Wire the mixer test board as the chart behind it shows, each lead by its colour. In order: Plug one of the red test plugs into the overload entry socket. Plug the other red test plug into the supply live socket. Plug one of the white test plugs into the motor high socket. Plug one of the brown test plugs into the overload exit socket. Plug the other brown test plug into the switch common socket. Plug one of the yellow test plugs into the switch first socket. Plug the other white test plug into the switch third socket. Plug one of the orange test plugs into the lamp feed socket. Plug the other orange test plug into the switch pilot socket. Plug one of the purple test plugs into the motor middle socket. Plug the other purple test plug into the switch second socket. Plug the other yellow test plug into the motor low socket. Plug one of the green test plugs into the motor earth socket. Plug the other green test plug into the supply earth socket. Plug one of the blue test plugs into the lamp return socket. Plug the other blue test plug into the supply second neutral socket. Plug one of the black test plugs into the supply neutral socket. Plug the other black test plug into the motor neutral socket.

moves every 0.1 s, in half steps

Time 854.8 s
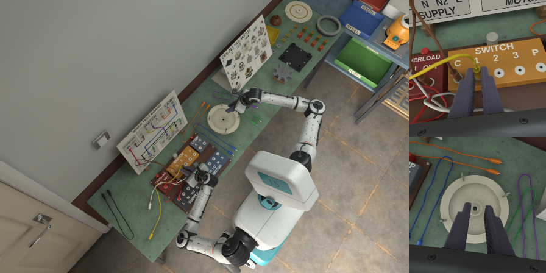C567 R550917468462591517541500591024e649858438 L486942388447572544563500577011e496907290

L500498500500500500512
hold
hold
hold
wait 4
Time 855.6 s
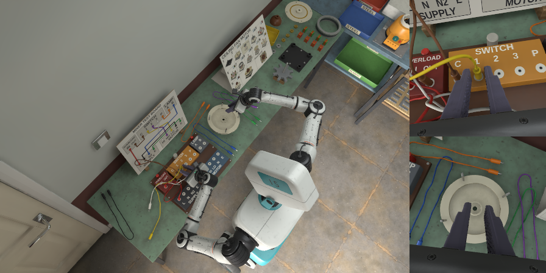C567 R550917468462591518541500591024e649858438 L486942388447572544563500577024e496907290

L502500499
L506494495
L514482489
L531458475e496496501
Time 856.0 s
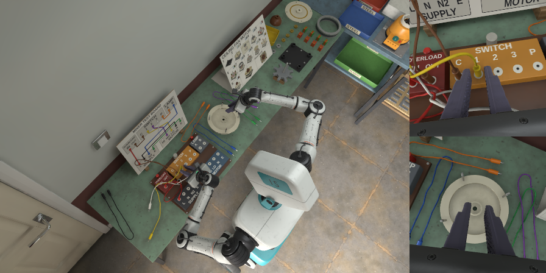C567 R550917468462591517541500591024e649858438 L488939386447572544563500577023e496907289

L548436461498500501500e495494507
L558418454493502501500e498490523
L549414450484506500500
L501436450469514500500e471464531
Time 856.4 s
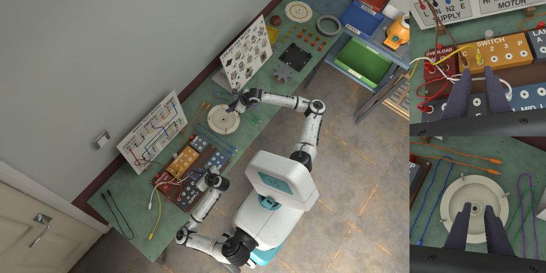C567 R550917468462591517541500591024e649857438 L499922376448576540567506574024e495905293

L450464451453522499500e425418509
L417480449444530494500e401380485
L402490443437534489500e405366469
L401498441438538483500e426370462
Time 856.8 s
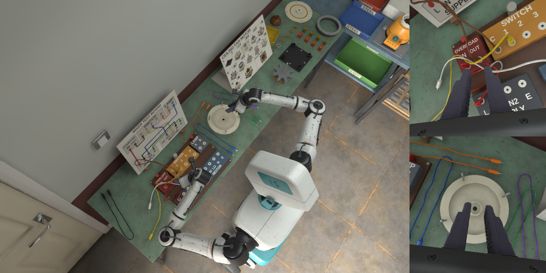C567 R550917468462591517541500591024e649858438 L480918365458590515582530548024e477882291

L405500443440540479500e446374469
L405502443444542476500e467394478
L405504443446544472500e483422495
L409524445449542469500e496456514
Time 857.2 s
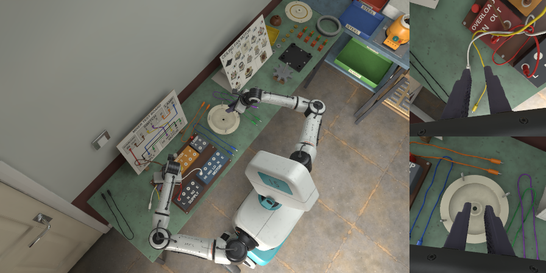C567 R550917468462591518541500591024e649858438 L459919352477596485597524507024e468860287

L416550450455542467500e504486533
L435570460463536470500
L459578474473528476500
L480568488483518485500
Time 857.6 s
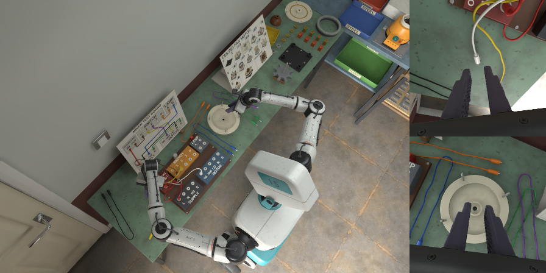C567 R550917468462591518542500591024e649858438 L446934345492593465598501480024e470860295

L492546496
L500522500
L502508499
hold
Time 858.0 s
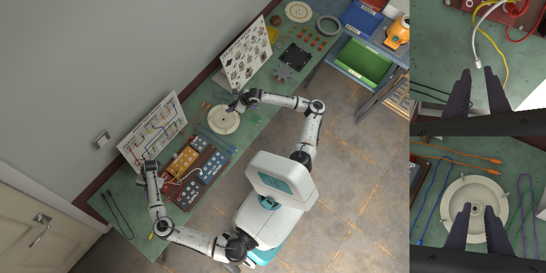C567 R550917468462591518541500591024e649858438 L446938344492593464598500478024e472863297

hold
L500514497497498500500
L498532491493496501500
L497550484490494500500
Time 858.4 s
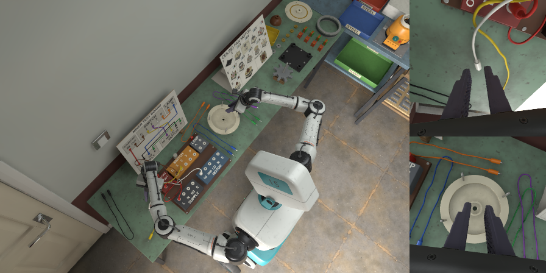C567 R550917468462591518541500591024e649858438 L445943343492592461598500480024e473865299

L496558480488494502500
L496550480
L496534485498498501500
L497520490
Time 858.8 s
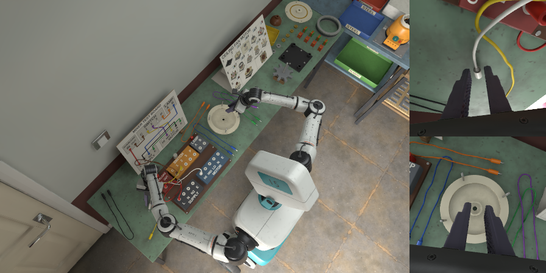C567 R550917468462591518541500591024e649858438 L444952339493590456599500483024e475871301

L499510496
hold
hold
L500500500500500500477
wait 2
